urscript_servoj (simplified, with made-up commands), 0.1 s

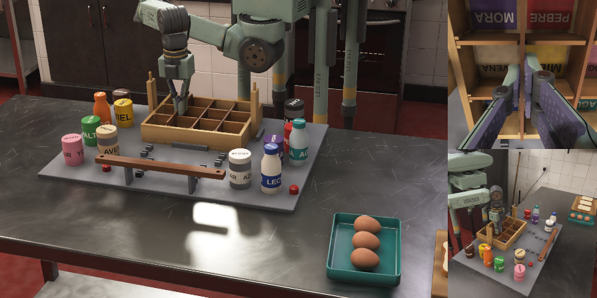R joints 82 102 -65 130 -64 100 -142, 541 -78 956, -1 1 -100, -25 97 1, 3. Torso joints 613. Base. Camera 1924 971 1738, -74 -49 -47, -54 84 -3
servoj([1.4362, 1.7810, -1.1362, 2.2691, -1.1116, 1.7486, -2.4740])
rq_move(249)
set_torso([0.613])
set_base([0.000, 0.000, 0.0000])

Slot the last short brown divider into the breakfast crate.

servoj([1.4382, 1.7656, -1.1590, 2.2859, -1.1370, 1.7359, -2.4707])
rq_move(255)
